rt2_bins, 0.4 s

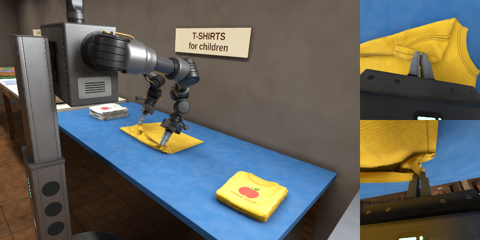R 416 -67 52, -58 -6 -81, 10 -100 0, 5. L 463 253 60, -52 -5 -85, 35 90 -27, 5. Base. Camera -254 -1024 544, 60 74 -30, 79 -62 5

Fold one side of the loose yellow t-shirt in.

0 136 128 124 128 128 128 240 135 127 120 128 128 128 240 128 128 128
